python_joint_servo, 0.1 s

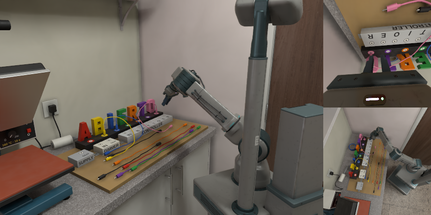R joints 138 -52 109 80 80 67 -69, 737 101 146, 47 29 -83, -52 85 0, 20. Torso joints 491. Base. Camera -652 690 568, 89 -36 -29, -38 -92 -2
arm.servo_j([2.409, -0.900, 1.898, 1.401, 1.399, 1.171, -1.201])
arm.gripper.move(0.020)
torso.move(0.491)
base.move(0.000, 0.000, 0.000)

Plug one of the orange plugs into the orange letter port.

arm.servo_j([2.239, -0.881, 1.765, 1.467, 1.231, 1.212, -0.946])
